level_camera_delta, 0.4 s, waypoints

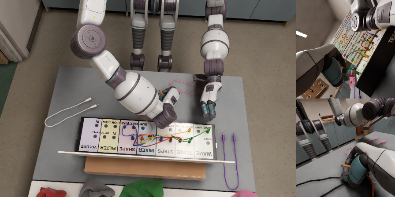R 102 1197 597, -36 79 50, 80 -1 60, 0, tips 27 43 131, 27 71 133, 9 56 79. L 313 1072 404, 21 56 -80, 44 68 59, 0, tips 24 -46 133, 27 -71 135, 9 -54 93. Base. Camera 1194, 2 90 43, 100 -3 0

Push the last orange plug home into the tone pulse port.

R499497501501500500499t497505500i501496500m500500500 L500500500t499500501i500500500m500500500 B500500500
